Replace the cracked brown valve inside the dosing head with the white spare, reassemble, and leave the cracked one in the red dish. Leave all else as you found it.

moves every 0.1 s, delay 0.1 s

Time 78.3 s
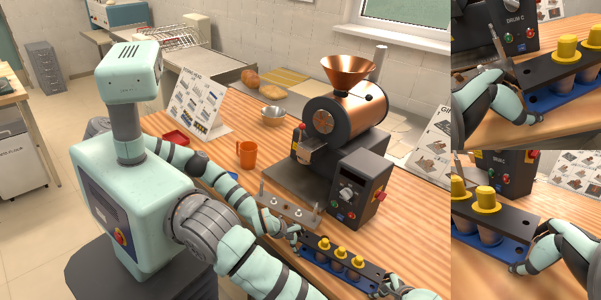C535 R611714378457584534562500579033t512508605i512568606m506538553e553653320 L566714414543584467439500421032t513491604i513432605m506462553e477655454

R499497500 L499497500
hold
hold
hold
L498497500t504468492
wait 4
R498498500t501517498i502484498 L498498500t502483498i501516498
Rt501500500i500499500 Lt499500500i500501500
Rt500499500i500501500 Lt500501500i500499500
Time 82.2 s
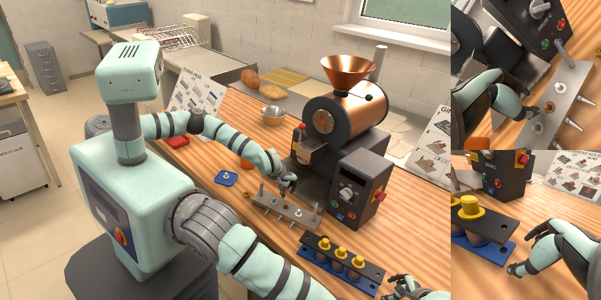C535 R618708373457584534562500579037t513505605i512573606m506537562e556652323 L558691455500600500416500446015t513480604i513441606m506464562e475629481

L499508500t500494499i500507498m500500498
L498515501t500498500i500503500m499500500
L498520501i500499500m500500501
L498519500
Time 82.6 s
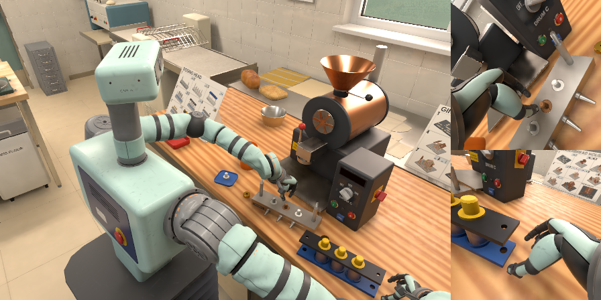C535 R618708373457584534562500579037t513505605i512573606m506537562e556652323 L558696456500600500416500446009t513476604i513445605m505464561e475632480

L499515500t500501500
L499512500t500501500
L498509500e502503495
L498505500
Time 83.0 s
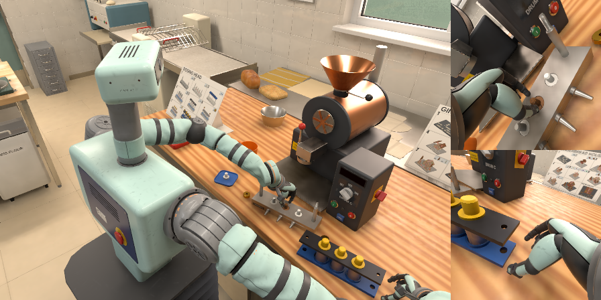C535 R618708373457584534562500579037t513505605i512573606m506537562e556652323 L558704456500600500416500446011t513478604i513444605m506464563e475637478

L498502500t500498500i499501500
Lt500495500i499503500
hold
Lt500496500i500504500
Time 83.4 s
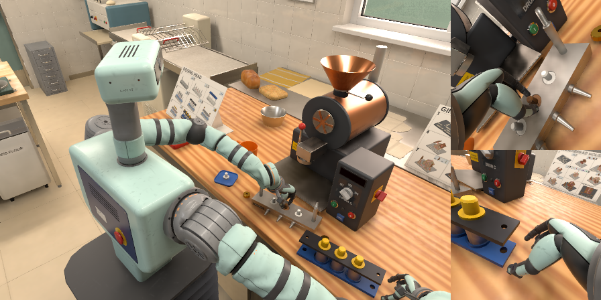C535 R618708373457584534562500579037t513505605i512573606m506537562e556652323 L558705456500600500416500446008t513475604i513445605m506464563e475637478

Lt500496500i500504500
Lt500496500i500504500
Lt500496500i500504500
Lt500499500i500501500
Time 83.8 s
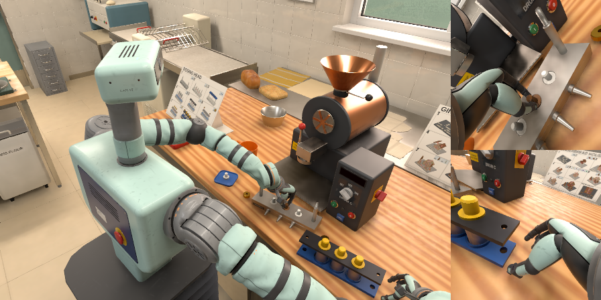C535 R618708373457584534562500579037t513505605i512573606m506537562e556652323 L558705456500600500416500446002t513471605i513449605m506464563e475637478

Lt501496499i501504499m500500498
Lm500500497
Lt501494498i501506498
L499498500t500494498m500500497
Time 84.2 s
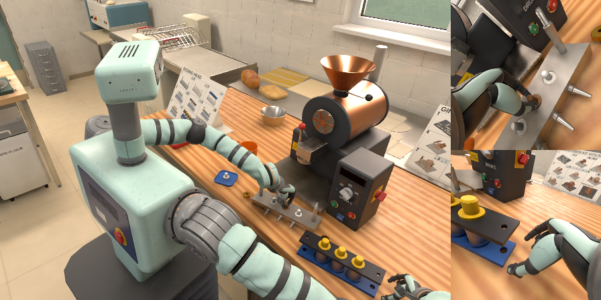C535 R618708373457584534562500579037t513505605i512573606m506537562e556652323 L558705456500600500416500446002t513471605i513449605m506464561e475637478

Lm500500497
L499498499
Lm500500498
hold
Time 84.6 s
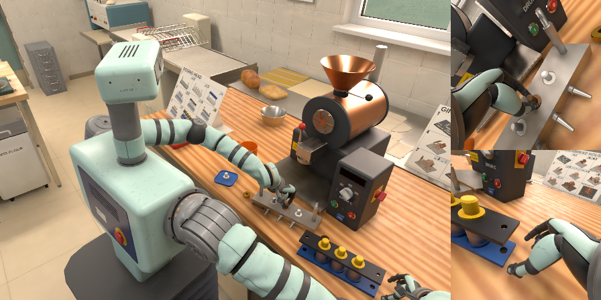C535 R618708374457584534562500579037t513505605i512573606m506537562e556652323 L558705455500600500416500446001t513471604i513450605m506464557e475637478

hold
L498496500
L498494501
L497490505
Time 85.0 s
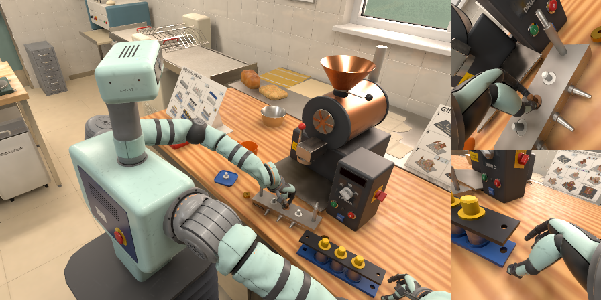C535 R618708373457584534562500579037t513505605i512573606m506537562e556652323 L558704455500600500416500446001t513470604i513450605m506463557e475637478

L496487512
L492486526
L487487539
L482488547
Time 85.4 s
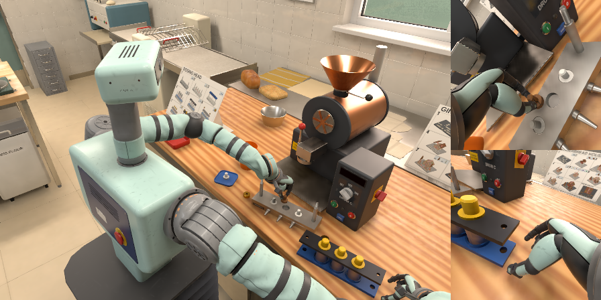C535 R618708373457584534562500579037t513505605i512573606m506537562e556652323 L556699464500600500416500446001t513470604i513450605m506464557e472634483

L478489550
L473490548e472489530
L468492545e468488529
L464493542
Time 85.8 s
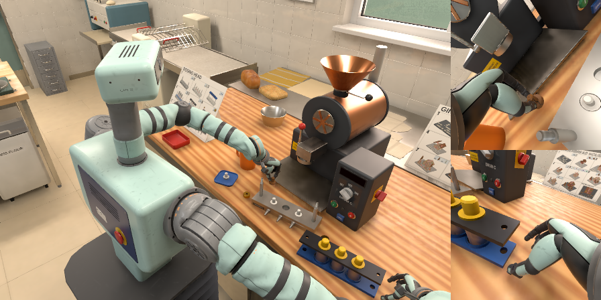C535 R618708374457584534562500579037t513505605i512573606m506537562e556652323 L546695486501600500416500446001t513470604i513450605m506463557e461630498

L460494540
L457496537
L455497535
L453498534e456491516
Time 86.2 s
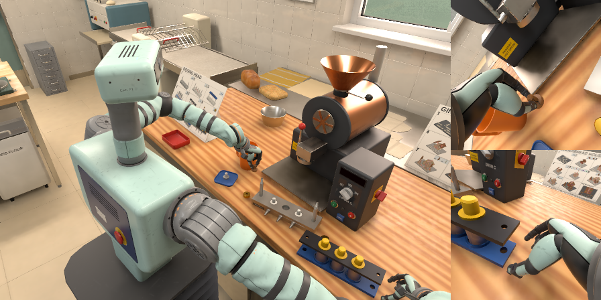C535 R618708373457584534562500579037t513505605i512573606m506537562e556652323 L529694503501600500416501446001t513470604i513450605m506464557e442627510

L452499532e455489513
L452500531
L452501531
L452501532
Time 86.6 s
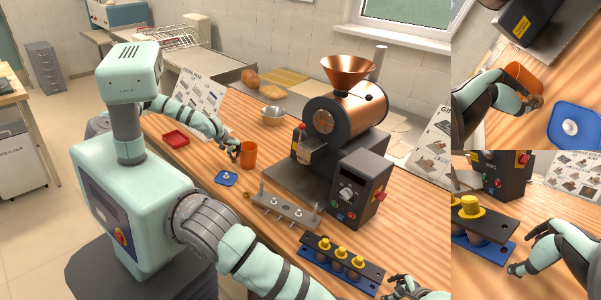C535 R618708374457584534562500579037t513505605i512573606m506537562e556652323 L508694518501600500416501446001t513470604i513450605m506464557e422623516

L452501532
L452501532
L453502533e466487495
L455502535t502495499m500499499
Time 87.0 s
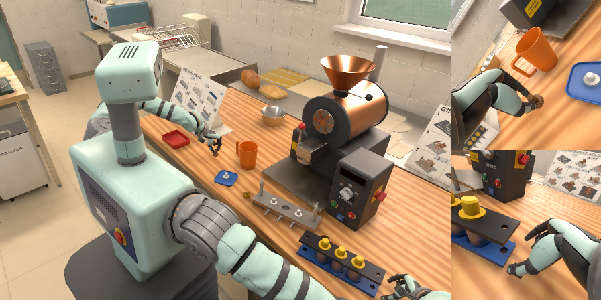C535 R618708374457584534562500579037t513505605i512573606m506537562e556652323 L487695533500600500416500446001t513470604i513450605m506464557e402619516

L456501536
L456502536
L457501537
L459501539
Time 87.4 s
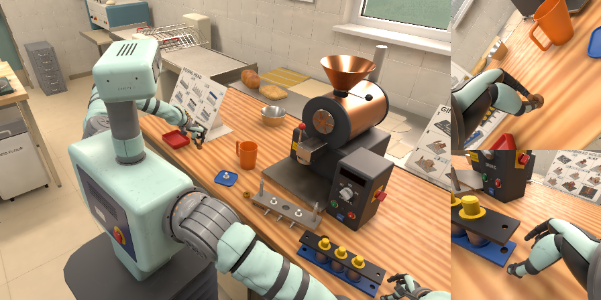C535 R618708374457584534562500579037t513505605i512573606m506537562e556652324 L468696549500600500416500446001t514470604i513450605m506463556e391614513

L460500540
L460501541
L462501542
L464500540
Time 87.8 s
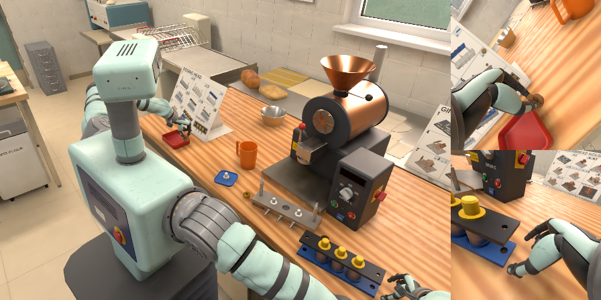C535 R618708374457584534562500579037t513505605i512573606m506537562e556652324 L451697567500600500416500446001t514470604i513450605m506462556e385616512

L467500537
L476500527
L485500516
L493499507t499495498
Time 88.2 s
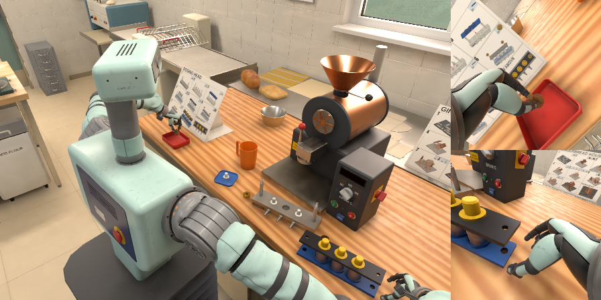C535 R618708374457584534562500579037t513505605i512573606m506537562e556652324 L439697582501600499416500446001t514470604i513450605m506462556e386625512

hold
hold
hold
hold
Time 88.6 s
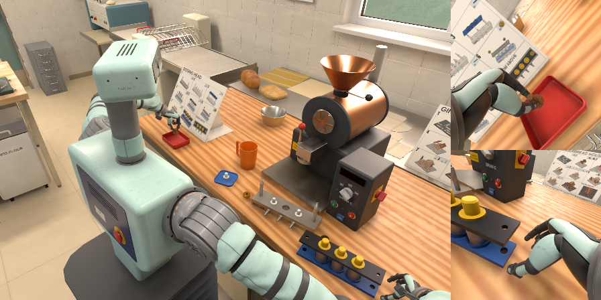C535 R618708374457584534562500579037t513505605i512573606m506537562e556652324 L438697583500600500416500446001t513470604i513450605m506462556e387626512

hold
hold
L500499499
hold
L500498499
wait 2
L499502500
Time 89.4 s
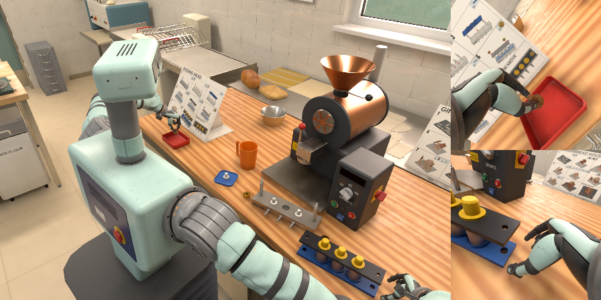C535 R618708374457584534562500579037t513505605i512573606m506537562e556652324 L438697583500600500416500446001t513470604i513450605m506462556e387626512

L499507501
L499513501
L498517502
L498518502
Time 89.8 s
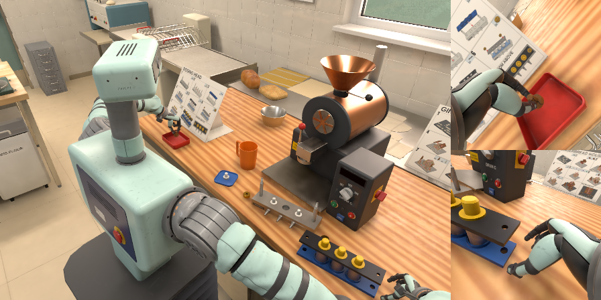C535 R618708374457584534562500579037t513505605i512573606m506537562e556652324 L438702584500600500416500446001t513470604i513450605m506462556e389629512

L498516502
L499511501
L499507499
L499503499
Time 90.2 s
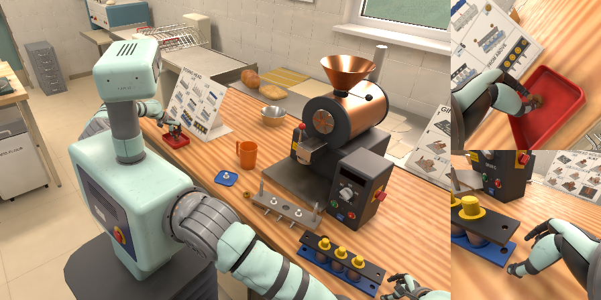C535 R618708374457584534562500579037t513505605i512573606m506537562e556652324 L438709585500600500416500446001t513470604i513450605m506462556e392636512

L499501500t501496499i500504499
Lt500499500i500501500
Lt500501500i500499500
Lt500501500i500499500
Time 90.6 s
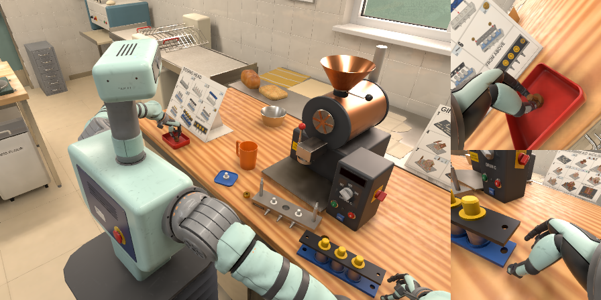C535 R618708374457584534562500579037t513505605i512573606m506537562e556652324 L438710585500600500416500446002t513471604i513450605m506462556e393637512

Lt500502500i500498500
Lt500503500i500497500
Lt500506500i500494500m500500501
Lt500507500i500494500m500501503
Lm500501504
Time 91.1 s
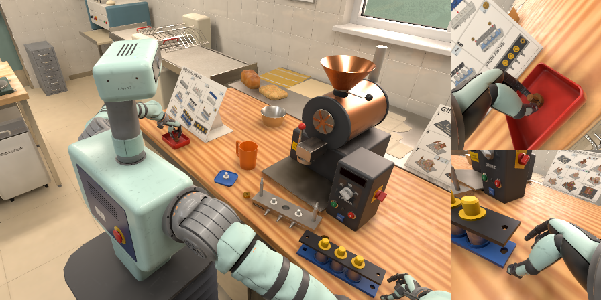C535 R618708374457584534562500579037t513505605i512573606m506537562e556652324 L438710585500600500416500446009t513475604i513445605m506463556e393637512

Lm500500504
L499497499m499500504
L499493499
L500488498
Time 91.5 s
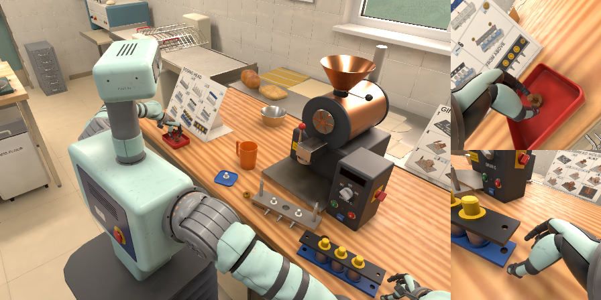C535 R618708374457584534562500579037t513505605i512573606m506537562e556652324 L438709585500600500416500446014t513479604i513442605m505463561e393637512

L504483494
L510481486
L520484475
L528489466
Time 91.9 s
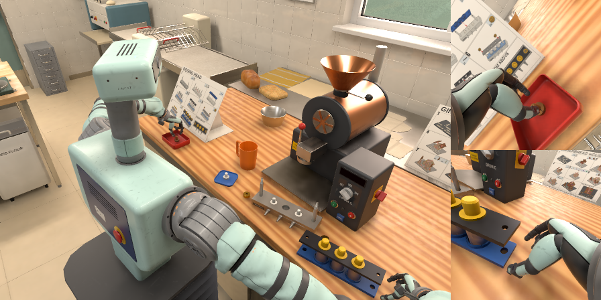C535 R618708374457584534562500579037t513505605i512573606m506537562e556652324 L441703581500600500416500446014t513479604i513442605m505463562e388630512

L532492461
L534493458
L535493457
L535494458
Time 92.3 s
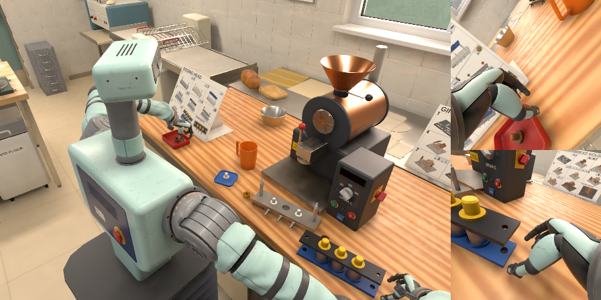C535 R618708374457584534562500579037t513505605i512573606m506537562e556652324 L456700563500600501416500446014t513479604i513442605m505463562e386619512

L535494458
L535494457
L534494458
L534494458
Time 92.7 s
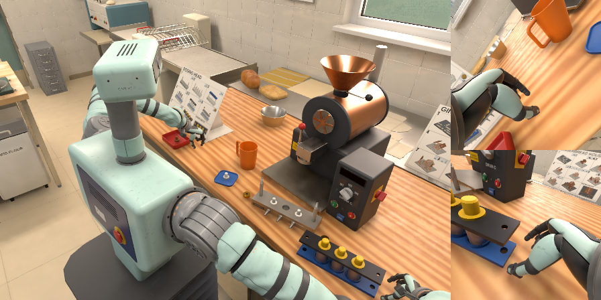C535 R618708374457584534562500579037t513505605i512573606m506537562e556652324 L472698544500600500416500446014t513479604i513442605m505463562e390616513

L535494458
L535494459
L535494459
L534494459
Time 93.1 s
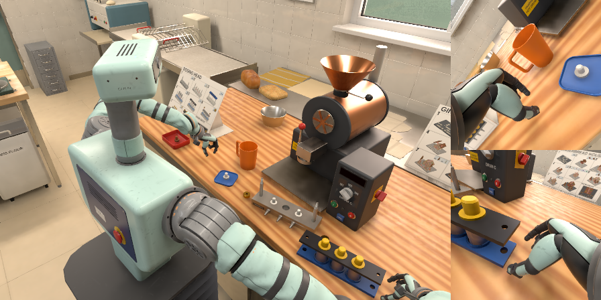C535 R618708374457584534562500579037t513505605i512573606m506537562e556652324 L487696526500600500416500446014t513479604i513442605m505463562e398620515

L532494461
L527495466
L519496476
L510497486e514499501
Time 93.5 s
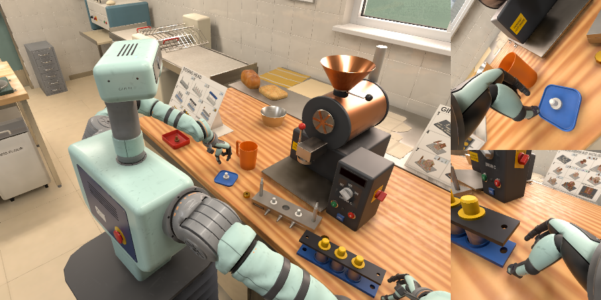C535 R618708374457584534562500579037t513505605i512573606m506537562e556652324 L501694509500600500416500446014t513479604i513442605m505463562e411625516

Le506498501
L499498499
hold
hold
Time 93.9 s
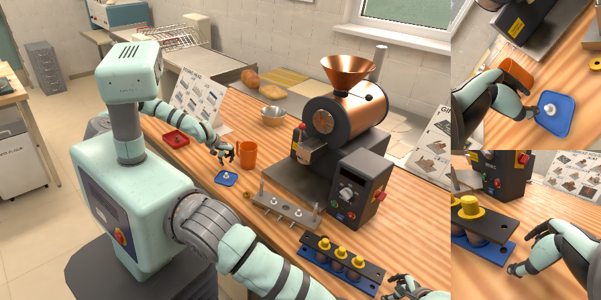C535 R618708374457584534562500579037t513505605i512573606m506537562e556652323 L502693507500600500416500446014t513479604i513442605m505463562e415625516

hold
hold
L498499500
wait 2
L498504501t500499500
L498510501t500497500i500502500
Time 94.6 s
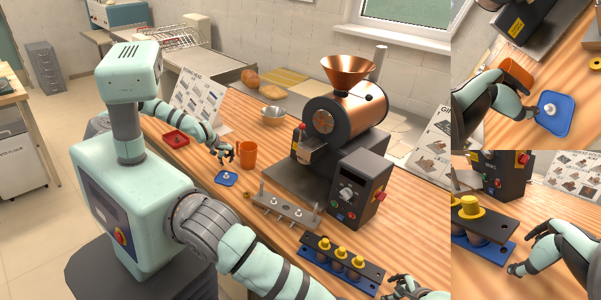C535 R618708374457584534562500579037t513505605i512573606m506537562e556652323 L502694507500600500416500446014t513479604i513442605m505463562e415625516

L498518501t500495499i500505499m500500498
L498523501t500499500i499500500m501500500
L497523501t500496499i500504499m500500499
L497519501t500502501i500499501m500500501
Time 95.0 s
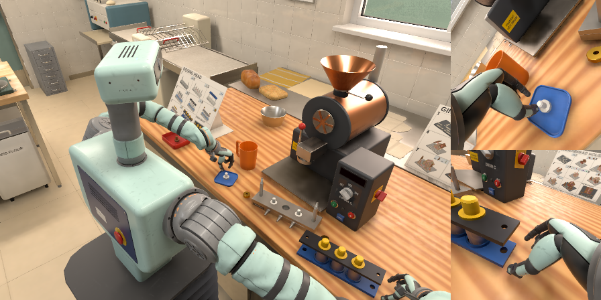C535 R618708374457584534562500579037t513505605i512573606m506537562e556652323 L502703508500600500416500446010t513476604i513444605m505464561e415630516

L498514501t500498500i500502500
L499510500t500503501i500499501m500500501
L499506500
L499503499t500498500i500502500
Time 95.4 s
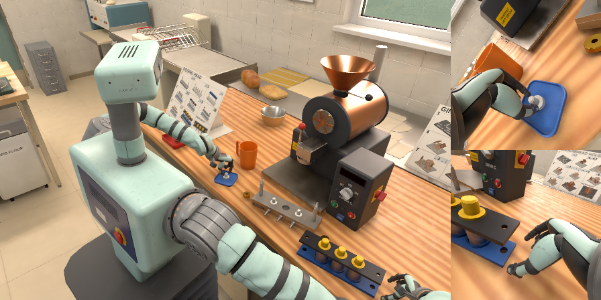C535 R618708373457584534562500579037t513505605i512573606m506537562e556652323 L502709508500600500416500446010t513476604i513444605m505464562e416635515

Lt500495500i500506500
L498499500
Lt500495500i500506500
Lt500495500i501506500
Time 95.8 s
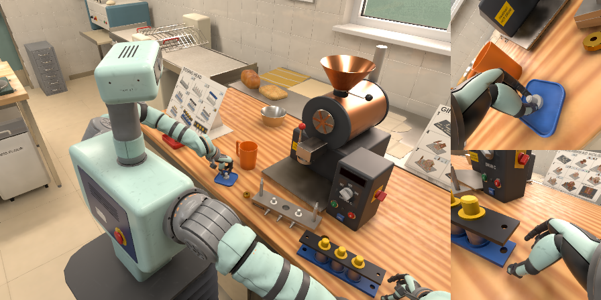C535 R618708374457584534562500579037t513505605i512573606m506537562e556652323 L502710508500600500416500446004t513473605i513449606m505464562e416636515

L499499500500501500500t500499500i500504500
Lt500496499i501506498m500500499
Lm500500498
Lt500492498i501507498m500500497
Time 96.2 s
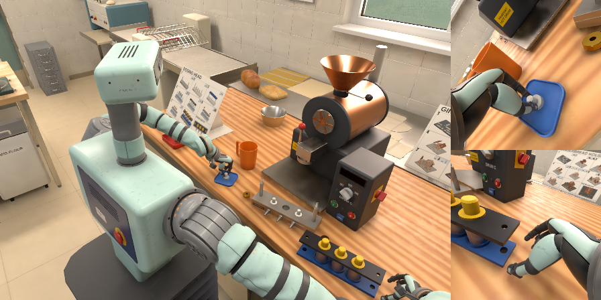C535 R618708373457584534562500579037t513505605i512573606m506537562e556652323 L502710508500600500415500447002t513472605i513451606m505464562e416636515

hold
L499497500t501492498i501507498m500500497
L499494500
L501490499i501508498m500500498
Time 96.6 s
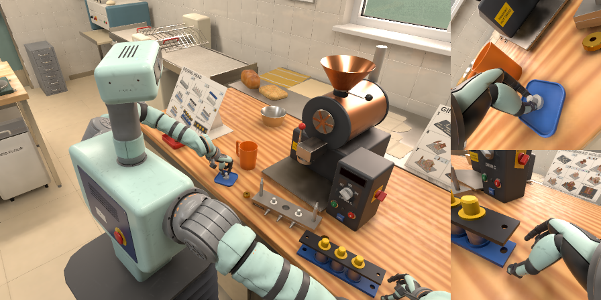C535 R618708374457584534562500579037t513505605i512573606m506537562e556652323 L502709508500600500415500447001t512472605i513452606m505463558e416636515

L505488496m500500498
L516486489e518493500
L528484483
L538484480
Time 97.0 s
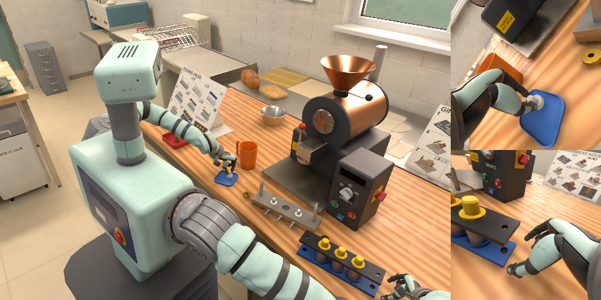C535 R618708374457584534562500579037t513505605i512573606m506537562e556652323 L507704505500600500415500447001t512472605i513452606m505463556e420633515

L543485478
L545486477
L544486477
L543487476
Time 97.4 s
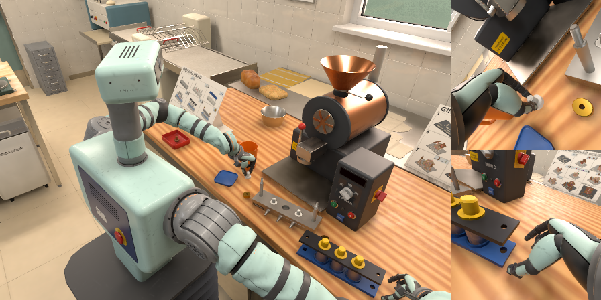C535 R618708374457584534562500579037t513505605i512573606m506537562e556652323 L527699495499600500415499447001t512472605i513452606m505463556e438633510

L543489474e544498476
L541492471501499499500e543499472
L538494467e540502469
L532498462e535504468
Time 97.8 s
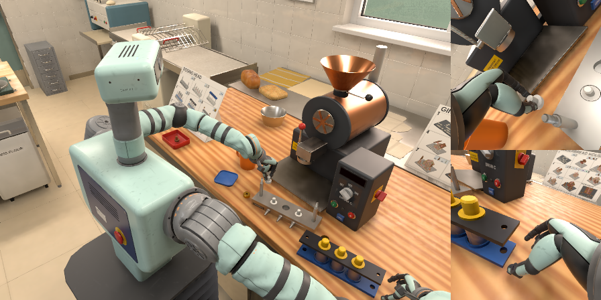C535 R618708373457584534562500579037t513505605i512573606m506537562e556652323 L546695482499600500416499446001t512472605i513452606m505463556e457633500

L526500458e531505467
L518503456e525506469
L510504457e520506472
L504504468e513505480
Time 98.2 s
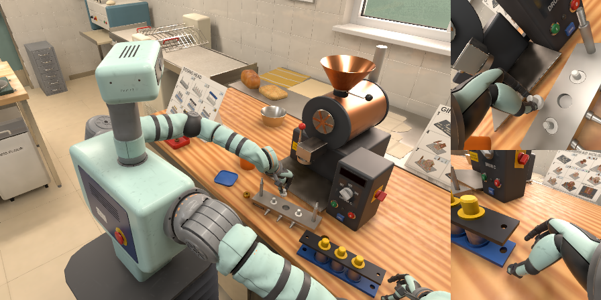C535 R618708373457584534562500579037t513505605i512573606m506537562e556652323 L557696463499600500416500446001t512472605i513452606m505463556e471635486

L501502480
L500500491
hold
hold
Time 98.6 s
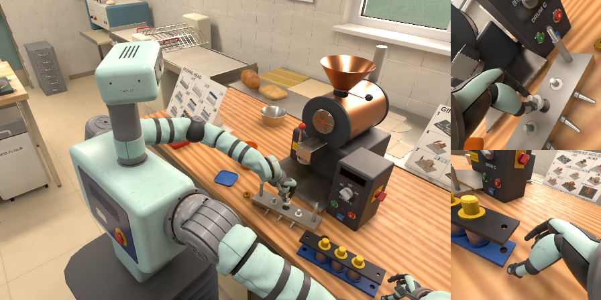C535 R618708374457584534562500579037t513505605i512573606m506537562e556652323 L558697456500600501416500446001t512472605i513452606m505463556e474636480

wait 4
L498498500
hold
hold
L498500500
L498502500
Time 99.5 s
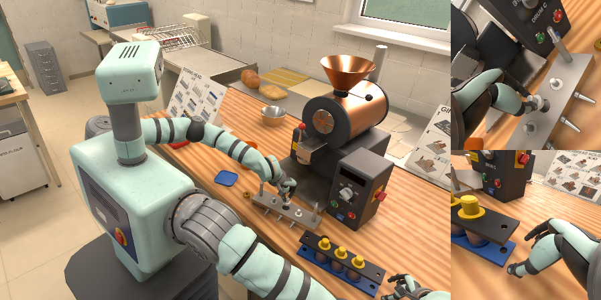C535 R618708374457584534562500579037t513505605i512573606m506537562e556652323 L558697456500600501416500446001t512472605i513452606m505463556e474636480

L497505500
L497507500
L498506500
L498503500
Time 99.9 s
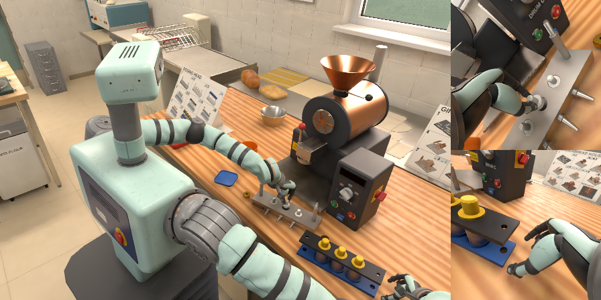C535 R618708374457584534562500579037t513505605i512573606m506537562e556652323 L558701456500600500416500446001t512472605i513452606m505463556e474638479

L498501500
L499500501
L498500501
hold
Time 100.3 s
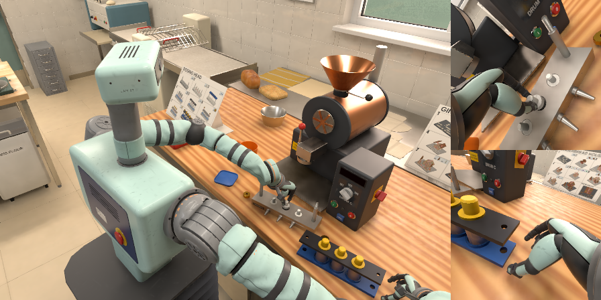C535 R618708373457584534562500579037t513505605i512573606m506537562e556652323 L558702456500600501416500446001t512472605i513452606m505463556e474639479

L497499500
L497499499
L498500499
L499500499
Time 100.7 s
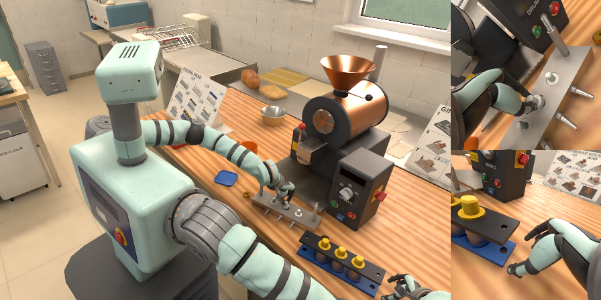C535 R618708374457584534562500579037t513505605i512573606m506537562e556652323 L557702456500600501416500446001t512472605i513452606m505463556e474639479

L500499499
hold
L499499500
L499500501
